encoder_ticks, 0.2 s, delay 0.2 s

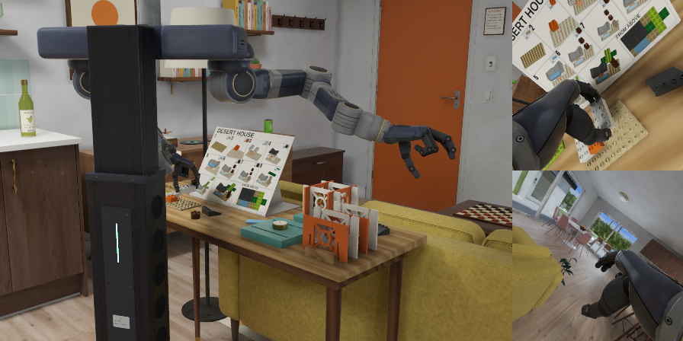R joints 40 88 107 109 -4 -57 -97, 79 -727 282, 0 -57 -82, 0 -82 57, 78, tips 15 0 124, 24 93 125, 6 93 125, -10 40 66, -22 39 59. L joints -58 34 81 93 3 -79 -66, 503 111 72, 5 -3 -100, -78 62 -6, 58, tips 15 -11 125, 24 -83 126, 6 -84 125, -10 -42 56, -22 -41 51. Torso joints 630. Base. Camera -1266 -660 523, 94 27 -20, 27 -96 0
2499,3046,3264,3288,1999,1396,949,78,15,0,124,24,93,125,6,93,125,-10,40,66,-22,39,59,1388,2432,2974,3101,2083,1149,1296,58,15,-11,125,24,-83,126,6,-84,125,-10,-42,56,-22,-41,51,630,0,0,2048

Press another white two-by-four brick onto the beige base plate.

2500,3046,3264,3288,1999,1395,949,78,15,0,124,24,93,125,6,93,125,-10,41,65,-21,39,59,1420,2460,2992,3047,2002,1217,1379,43,18,-44,117,22,-65,123,6,-67,121,-10,-42,56,-21,-41,52,630,0,0,2048
